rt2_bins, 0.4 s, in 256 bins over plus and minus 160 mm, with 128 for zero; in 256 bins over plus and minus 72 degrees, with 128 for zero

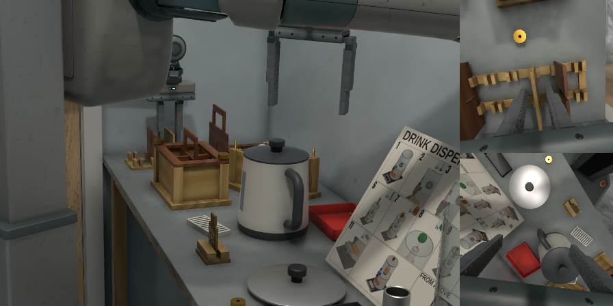R 405 -176 309, 0 0 -100, -35 94 0, 128. L 616 477 61, 0 0 -100, -91 42 0, 34. Base. Camera -662 -1063 597, 67 69 -27, 72 -69 3

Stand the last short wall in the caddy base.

0 128 128 128 128 128 128 0 128 128 132 128 128 128 255 128 128 128
